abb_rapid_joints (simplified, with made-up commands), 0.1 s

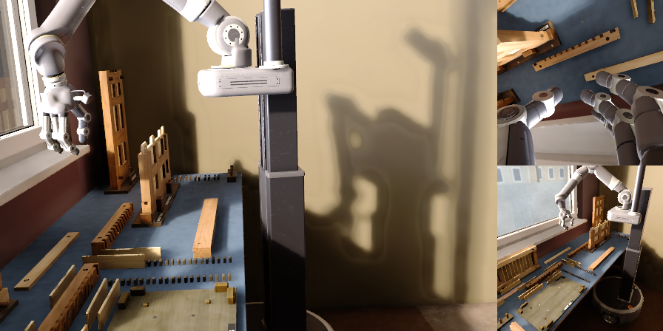R joints -11 46 22 96 -49 67 -27, 545 198 317, -11 -25 -96, 52 81 -27, 27, tips 0 -39 176, 30 31 179, 0 11 178, -30 31 178. Torso joints 982. Base. Camera 229 1670 529, -13 -97 -21, -99 14 -4
MoveAbsJ [-11.0,46.1,22.2,96.3,-49.2,67.0,-26.8], v10, fine, tool0;
g_MoveTo 26.6;
Set_thumb [0.0,-39.1,175.5];
Set_index [30.3,31.0,178.6];
Set_middle [0.0,10.8,177.9];
Set_ring [-30.3,31.5,178.2];
Set_torso [982.2];
Set_base [0.0,0.0,0.0];

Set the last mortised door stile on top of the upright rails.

MoveAbsJ [-10.9,45.7,22.2,96.9,-49.1,66.7,-26.5], v30, fine, tool0;
g_MoveTo 26.1;
Set_thumb [0.0,-38.6,175.4];
Set_index [30.3,31.1,178.6];
Set_middle [0.0,10.1,177.7];
Set_ring [-30.3,31.3,178.1];
Set_base [-9.2,0.0,-0.2];
